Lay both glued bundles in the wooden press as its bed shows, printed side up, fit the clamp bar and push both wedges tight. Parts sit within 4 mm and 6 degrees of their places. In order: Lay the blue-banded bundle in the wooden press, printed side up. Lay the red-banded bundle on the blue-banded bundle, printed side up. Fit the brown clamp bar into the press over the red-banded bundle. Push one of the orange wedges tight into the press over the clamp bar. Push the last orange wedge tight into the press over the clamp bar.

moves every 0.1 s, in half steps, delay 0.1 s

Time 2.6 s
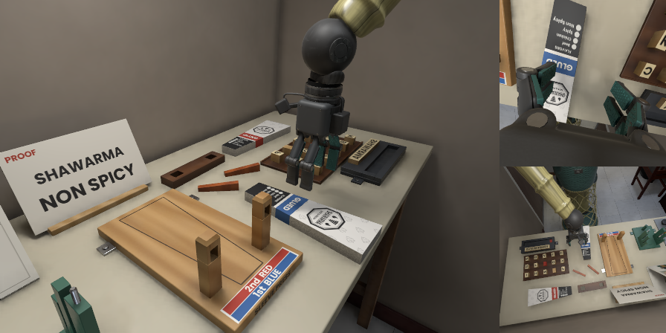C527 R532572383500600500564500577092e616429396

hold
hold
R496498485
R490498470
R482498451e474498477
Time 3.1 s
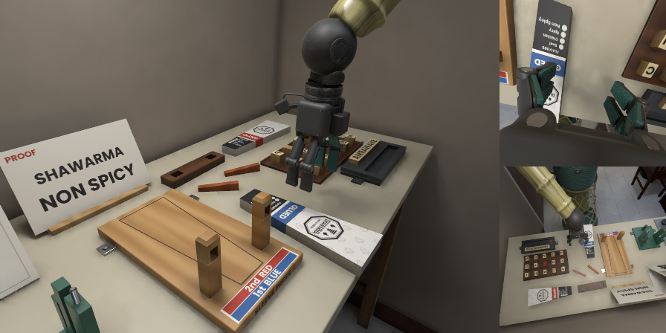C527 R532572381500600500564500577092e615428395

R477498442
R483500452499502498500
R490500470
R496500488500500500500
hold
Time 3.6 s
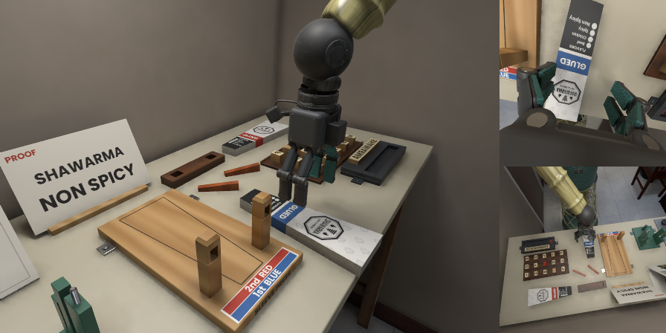C527 R527572370500600500564500576092e609427388

R499498498
hold
R500500500
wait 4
R500498500
hold
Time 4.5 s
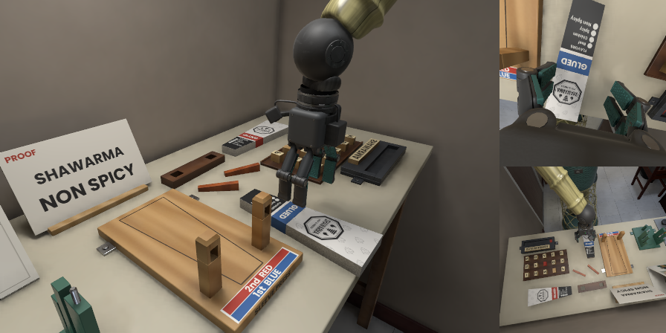C527 R527572370500600500564500577092e608427388

hold
R500500500
hold
R498500494
R495500484
R492500476
R490500470500498500500
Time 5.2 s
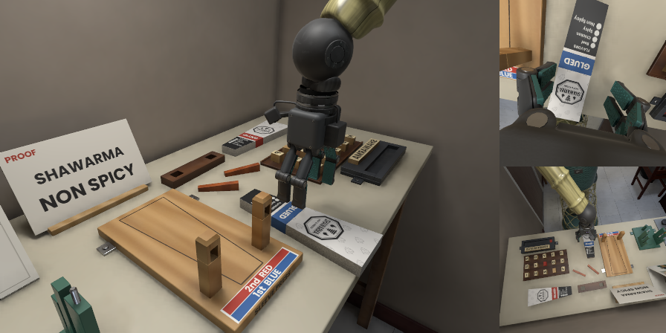C527 R527572368500600500564500577092e608427387

R492500476
R496500488
R498498497
Re503504508
hold
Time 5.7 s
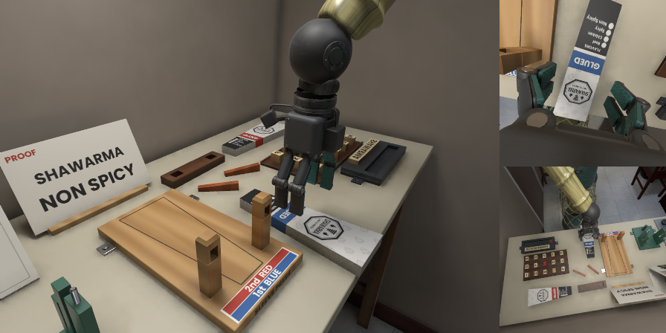C527 R525571364500600500564500577092e605427384

hold
hold
R500512497
R500526497
R500542500
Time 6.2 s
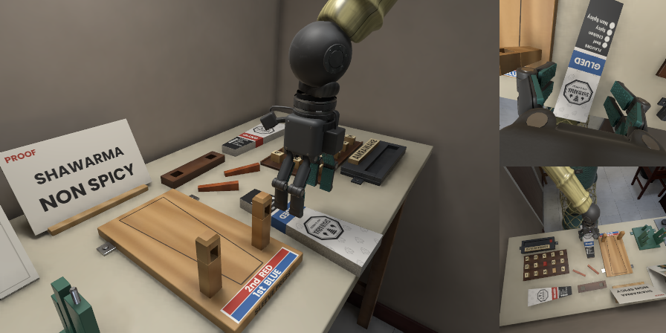C527 R525573363500600500564500577092e605428385

R500552500
R500550500
R499542498e477522503
R499526498
R500510500
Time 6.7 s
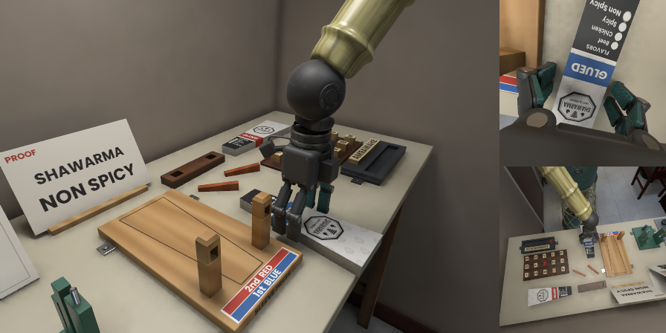C527 R525586363500600500564500577092e598434384

hold
hold
R500500500500500500481
hold
hold
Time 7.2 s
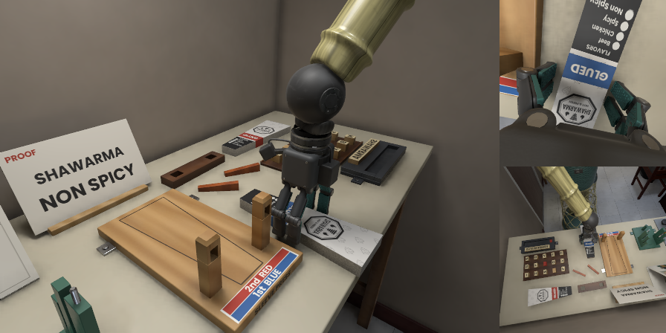C527 R525586364500600500564500577089e597435384

hold
R500500500500500500496
hold
hold
R499484498
R499464498
